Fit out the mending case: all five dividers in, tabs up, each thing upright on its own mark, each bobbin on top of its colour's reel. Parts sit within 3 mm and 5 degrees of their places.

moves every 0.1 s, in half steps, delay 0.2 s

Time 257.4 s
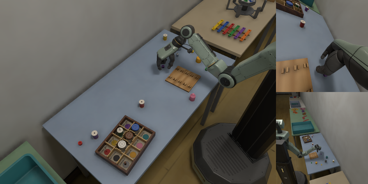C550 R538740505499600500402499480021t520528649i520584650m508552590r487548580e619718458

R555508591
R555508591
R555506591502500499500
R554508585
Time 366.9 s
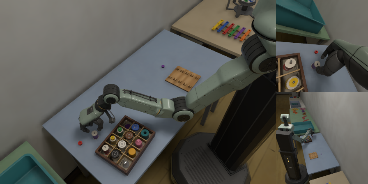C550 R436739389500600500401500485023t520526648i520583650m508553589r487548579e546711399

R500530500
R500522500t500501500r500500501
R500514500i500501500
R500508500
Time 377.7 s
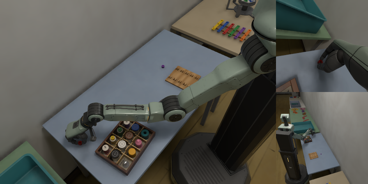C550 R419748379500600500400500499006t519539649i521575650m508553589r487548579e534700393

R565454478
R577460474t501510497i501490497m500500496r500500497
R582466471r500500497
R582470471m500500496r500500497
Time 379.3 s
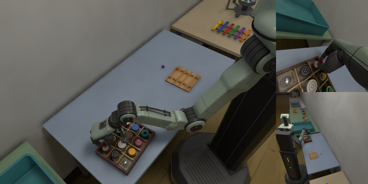C550 R453733368500600500400500497004t519541648i521574650m508554575r487551567e557717389

R500508500
R500506500
R500504500
R500502500
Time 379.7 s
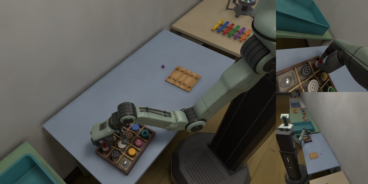C550 R453735367500600500400500497004t519541648i521574650m508554575r487551567e558718389

hold
hold
hold
R500510500
R501518502497498499500
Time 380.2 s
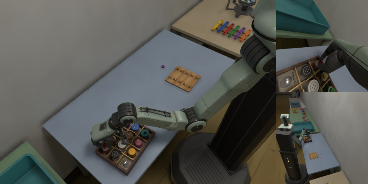C550 R453735367500600500400500497004t519541648i521574650m508554575r487551567e558718389

R501514502
R500508500498500501500
R500506500
R502504499
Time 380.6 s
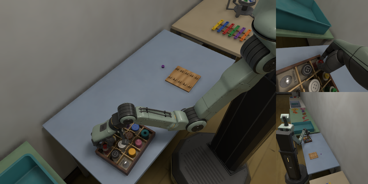C550 R453738368500600499400500496004t519541648i521574650m508554575r487551567e559718390

hold
R500500500
hold
hold
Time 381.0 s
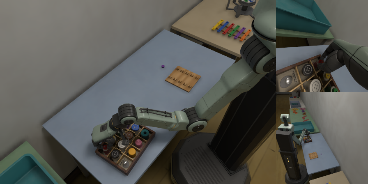C550 R453739368500600498400500497004t519541648i521574650m508554575r487551567e559719390

Rt501507498i501493498r500501500
Rt500502499i500497499
Rt500499500i500501500r500499500
Rr500499500
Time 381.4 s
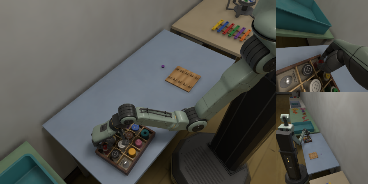C550 R453739368500600498400500497005t519540648i521574650m508554575r487552567e559719390

Ri500501500
R500498500t500499500i500501500
R500490500t500497500i499503500
R500478500t500491500i499507500m500498503r500499504
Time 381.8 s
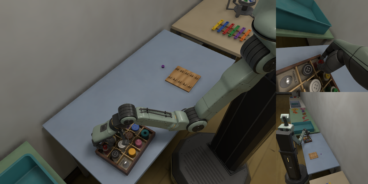C550 R453738367500600498400500497007t519539648i521576650m508554575r487551567e559718390

R502466503t501490500i499508500m500499505r500499506
R506460510m500498509r500499506
R520466537t500496500m500499509r500499507
R535478563m500500504r500499506
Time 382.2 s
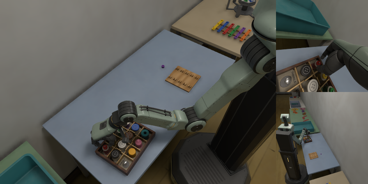C550 R454732368500600498400500497020t520529648i520584650m508552580r487549573e557717390

R545494580m500500503r500499505
R547504588m500500503
R550510591
R550510591
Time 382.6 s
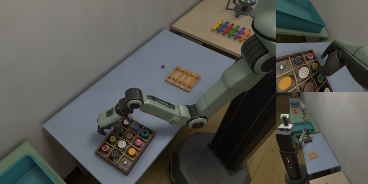C550 R464730388499600498400499497021t519528648i520585650m508551587r487548579e564721397

R549510589m499501502
R548510590
R548510590
R549510589
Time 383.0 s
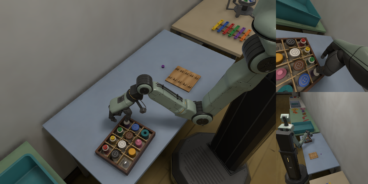C550 R473731405499600498400499497022t519528648i520585650m508552589r487548579e573725404

R549510589502502499500
R548510590
R549510589
R549510589
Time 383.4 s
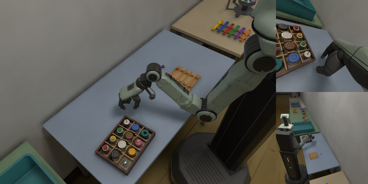C550 R486734428499600498400499497022t519528648i520585650m508552589r487548579e581727409

R548510590
R548510590
R549510589
R550510591
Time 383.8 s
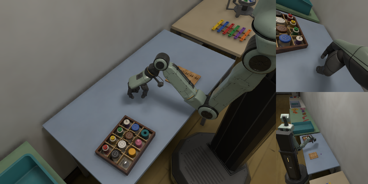C550 R496736448499600498400499497022t519528648i520585650m508552589r487548579e585727413

R550510591
R548508590
R548508590503500498500
R548510590
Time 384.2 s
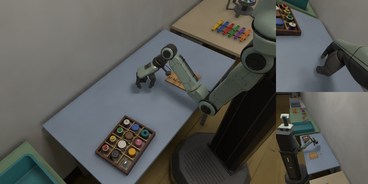C550 R507738468499600499400499497022t519528648i520585650m508552589r487548579e587727420

R548510587
R549508589
R549508589
R549508589
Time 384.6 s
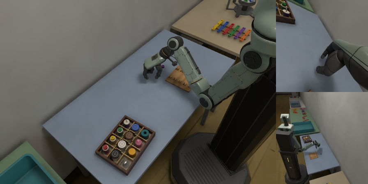C550 R518740488500600499400500497022t519528648i520585650m508552589r487548579e588724428

R548510590
R547510588
R546510582
R541510573
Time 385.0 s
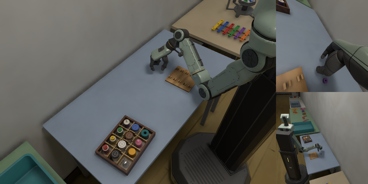C550 R528743508500600499400500497022t519528648i520585650m508552589r487548579e589720440

R529514552
R516516530
R507512512
hold
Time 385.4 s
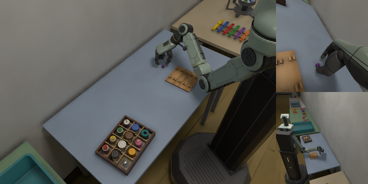C550 R534746517500600499400500497022t519528648i520585650m508552589r487548579e590717447

hold
hold
R502514499t500501500i500498500
R502528499500502500500t500504500i500495500
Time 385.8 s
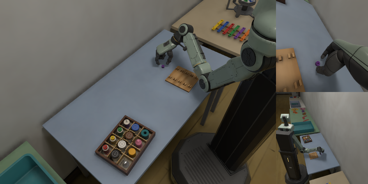C550 R534746518500600500400500497022t519528648i520585650m508552589r487548579e590717447

R502528499
R502518499t500504500i500494500
R500508500t500503500i501494500
Rt500503500
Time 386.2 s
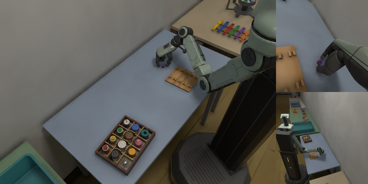C550 R534751518500600500400500498016t520532648i520581650m508552589r487548579e591718446

R502504499t500503500i501494500
Rt500504500i501493500
hold
Rt500503500i501492499
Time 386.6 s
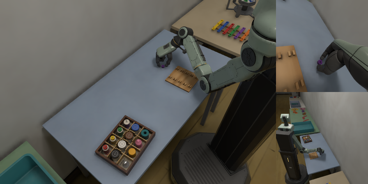C550 R534751518499600500400499498010t520535648i521577651m508552590r487548579e591718446

Rt500504500i501492499
R501504497t500501500i500496499
R494494485t500504499i500494498m500500498r500501499
R485484469500502500500t500509497i501490496m501500496r500500497
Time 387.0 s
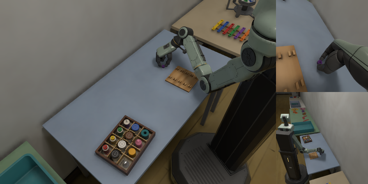C550 R534751518499600500400499498007t520537649i521572651m507552590r487548579e591718446

R473478447502504499500t501511497r500500496
R464478426502504499500t501512497i502490497m500500496
R458482416500506500500t501511497m500500496r500500497
R455484411498506501500m500500496r500500497
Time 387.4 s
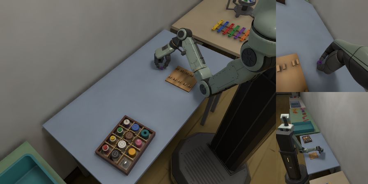C550 R528746505500600501400500501005t520538648i522571650m508553585r487548575e590722438

R455486411498506501500m500500496r500500497
R455486411498506501500m500500496r500501497
R455486411498506501500m500500496r500501497
R454486409500506500500
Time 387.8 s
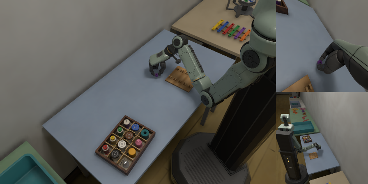C550 R519743487500600501400500506005t520538648i522571650m508553580r487548572e590726425

R454486409500504500500m500501497r500501497
R453486412498504501500
R453486412498506501500
R455484411498506501500r499502499
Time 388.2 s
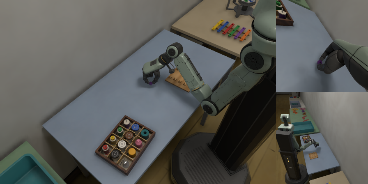C550 R509740467500600501400500510006t520538648i522571650m508554577r487550569e590728416

R454486409498506501500
R454486409498506501500
R455484411498506501500
R455486411498506501500
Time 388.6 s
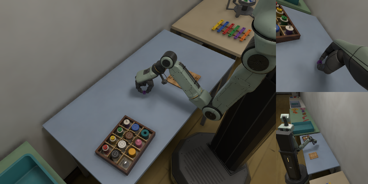C550 R498737444500600500401500516006t520538648i522571650m508554576r486552568e589729410

R455486411501506502500
R455484411501506502500
R455484411498506501500
R453486412498504501500
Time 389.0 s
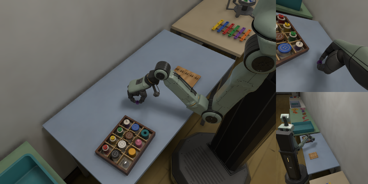C550 R489734427500600501402499520006t520538648i522571650m508554576r486552568e586728406

R456490417498504501500
R464494426498504501500
R474502446500504500500
R482506467
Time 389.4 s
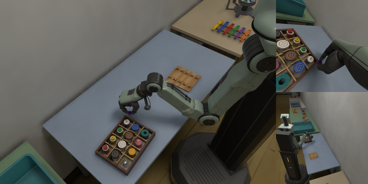C550 R479731407500600501403500524006t520538648i522571650m508554576r486552568e578727401

R491506484
R498502497498500501500
hold
hold
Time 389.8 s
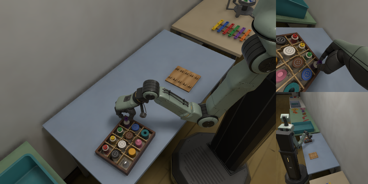C550 R477732404500600500403500525006t520538648i522571650m508554576r486552568e577726400

hold
R500504500
R498508501499500498500
R498510501
R498508501
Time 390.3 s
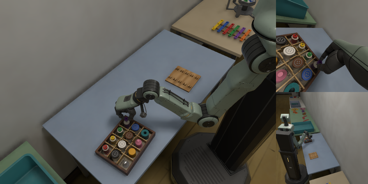C550 R477733404500600500403500525006t520538648i522571650m508554576r486552568e577726400

R500506500
R500504500
hold
hold
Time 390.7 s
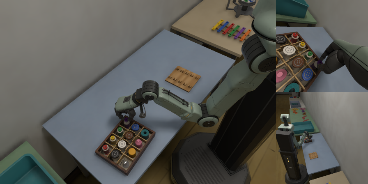C550 R477735404500600500403501525006t520538648i522571650m508554576r486552568e578726400

R500510500
R500518500497500499500
R502514499
R500508500
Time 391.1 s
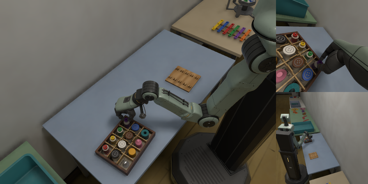C550 R477737404501600499403501525006t520538648i522571650m508554576r486552568e579727400

R500506500
R500504500
hold
hold
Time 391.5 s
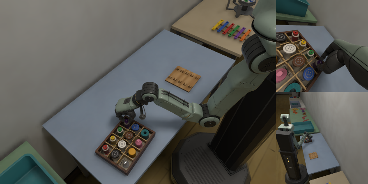C550 R477738404501600499403501525006t520538648i522571650m508554576r486552568e580727400

Rt502508498i501492498
Rt500503499i500497499
Rt500499500i500501500
hold
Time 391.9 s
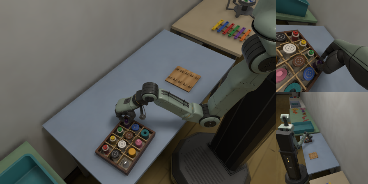C550 R477738404501600499403501525006t520538648i522572651m508554576r486552568e580727400

Rt500499500i500501500
Rt500499500
R500490500t500497500i500503500
R500478500t500493500i499508499m500499503r500499503
